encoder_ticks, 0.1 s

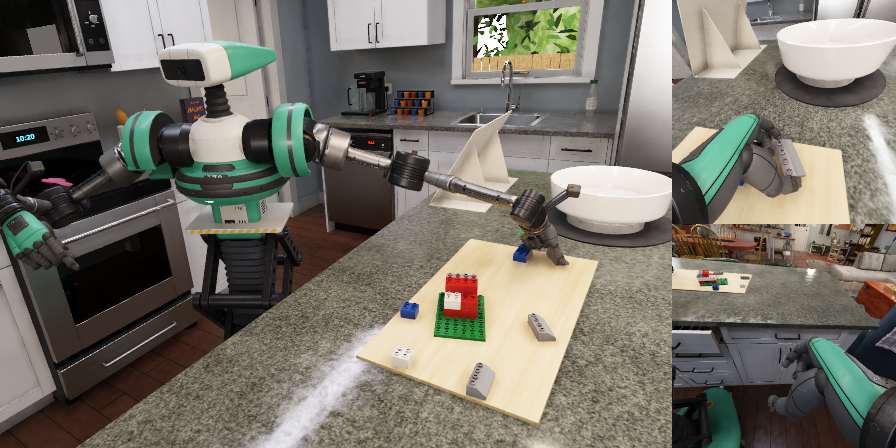R joints 33 55 -11 106 100 -87 -1, 422 -220 1077, -34 36 -87, 74 67 -1, 31, tips 15 15 124, 15 79 125, 7 44 74, -10 40 66, -21 39 60. L joints -12 69 28 52 23 -97 147, 131 855 946, -2 50 -86, 100 5 1, 38, tips 15 -9 125, 14 -80 125, 6 -44 69, -10 -41 61, -21 -40 55. Torso joints 313. Base. Camera 1230 483 1468, -92 -14 -36, -13 99 -7
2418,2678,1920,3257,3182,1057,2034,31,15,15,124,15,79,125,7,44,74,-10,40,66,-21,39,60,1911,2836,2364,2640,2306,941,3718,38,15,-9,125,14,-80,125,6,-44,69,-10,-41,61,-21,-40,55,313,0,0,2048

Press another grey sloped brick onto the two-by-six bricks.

2418,2679,1921,3257,3182,1057,2034,32,16,15,124,15,79,125,7,44,75,-10,40,67,-21,38,60,1894,2840,2391,2654,2304,926,3711,23,19,-55,112,21,-35,109,6,-44,66,-10,-41,59,-20,-40,54,313,0,0,2048
